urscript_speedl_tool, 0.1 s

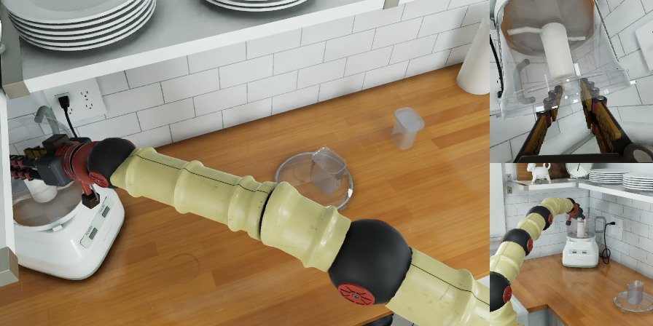R -446 689 577, -82 42 39, -51 -21 -84, 34. Camera 992, -1 78 63, 100 2 0

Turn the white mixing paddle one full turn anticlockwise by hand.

speedl(in_tool([-0.009, 0.005, 0.018, 0.00, 0.00, 0.00]), a=5)
rq_move(190)
